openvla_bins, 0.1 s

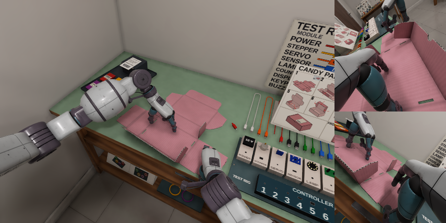R 141 220 796, -5 46 89, 23 -86 45, 38, tips 22 18 143, 22 98 145, 9 54 93. L -21 65 958, 0 69 72, -90 -31 29, 69, tips 22 3 152, 21 -118 154, 9 -54 91. Base. Camera 1558, 1 -69 -72

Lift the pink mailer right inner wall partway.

128 129 129 128 128 128 82 128 128 128 128 128 128 128 128 128 128 128 128 128 128 128 142 128 128 128 128 128 128 128 128 128 128 128 128
